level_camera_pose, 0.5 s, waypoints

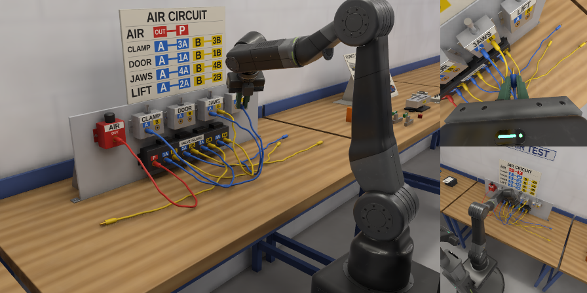R 67 328 1319, -9 86 49, 98 0 19, 12. Base. Camera 555, 0 34 94, 100 1 0
R517582580491586549598500519012 B500500500

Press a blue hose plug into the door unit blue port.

R482587565466587537574500568000
